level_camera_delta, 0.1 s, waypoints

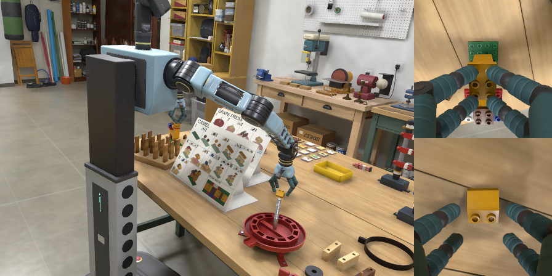R 392 697 1381, 7 99 12, -85 0 52, 45, tips 19 -30 131, 19 30 131, -19 30 131, -19 -30 131. L -131 571 1917, 1 100 1, -95 1 -32, 8, tips 19 11 129, 19 -13 130, -19 -13 129, -19 12 129. Base. Camera 1501, 2 33 94, 100 -7 0

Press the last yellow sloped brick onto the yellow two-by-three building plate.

R501501501500499500479t500511500i500488500m500488500r500512500 L500504500500499502492t500498498i500508496m500507497r500493497 B500500500
